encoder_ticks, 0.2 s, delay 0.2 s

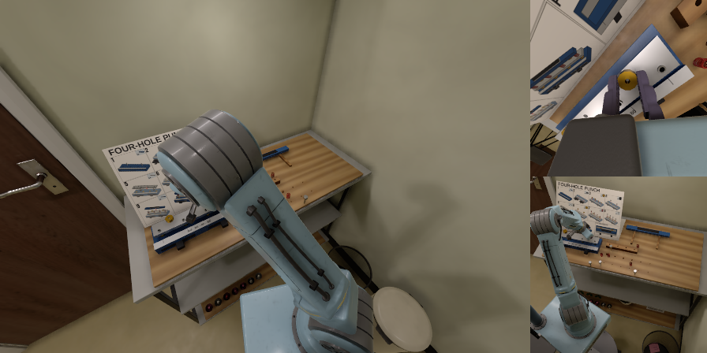R joints -56 32 -22 112 -26 29 63, 492 282 87, 39 -10 -91, -26 -97 0, 23. Torso joints 471. Head -12 45. Camera 20 168 641, 69 -14 -71, -20 -98 0
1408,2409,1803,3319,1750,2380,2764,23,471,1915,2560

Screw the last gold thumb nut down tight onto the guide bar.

1352,2522,1688,3145,1814,2741,3051,0,471,1916,2560
